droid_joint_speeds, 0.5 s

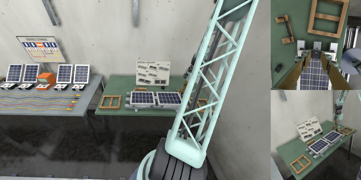R joints 68 39 109 2 32 -115, 305 -675 957, 2 0 -100, -71 70 -1, 39. Torso joints 166. Base. Camera 45 156 1605, 59 -49 -64, -64 -77 0

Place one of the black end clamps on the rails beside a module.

[0.01, 0.03, 0.01, -0.01, -0.04, -0.06, 0.99, 0.000, 0.000, 0.000, 0.000]
